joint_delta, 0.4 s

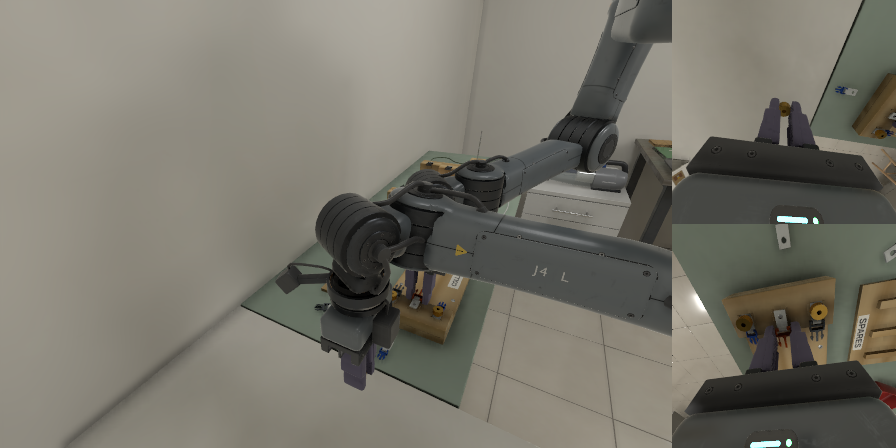R joints 4 -7 -61 81 29 -89 121, 281 112 853, 0 0 -100, 100 2 0, 21. L joints -20 11 0 115 64 -101 122, 280 358 903, 0 0 -100, 3 -100 0, 16. Torso joints 585. Base. Camera 139 614 1279, 48 -74 -47, -85 -53 -4

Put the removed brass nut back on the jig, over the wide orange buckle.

R497496506488497511497515 L500500500500500500500484
